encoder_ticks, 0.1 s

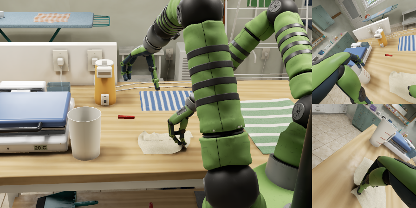R joints 34 39 22 120 -66 5 -5, 555 -270 32, -3 -10 -99, 68 72 -9, 0, tips 16 27 147, 15 44 144, 7 35 76. L joints -52 41 -17 90 -43 40 65, 627 -116 316, 0 0 -100, -100 0 0, 118, tips 15 27 141, 23 -110 144, 6 -110 144. Torso joints 587. Camera -303 963 923, 56 -70 -44, -77 -64 3
2430,2495,2300,3411,1296,2102,1991,0,16,27,147,15,44,144,7,35,76,1459,2513,1852,3068,1562,2500,2783,118,15,27,141,23,-110,144,6,-110,144,587

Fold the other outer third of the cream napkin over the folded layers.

2558,2546,2456,3380,1327,2208,1931,0,15,31,147,15,39,142,7,35,73,1459,2513,1852,3067,1562,2500,2782,118,15,27,141,23,-110,144,6,-110,144,587
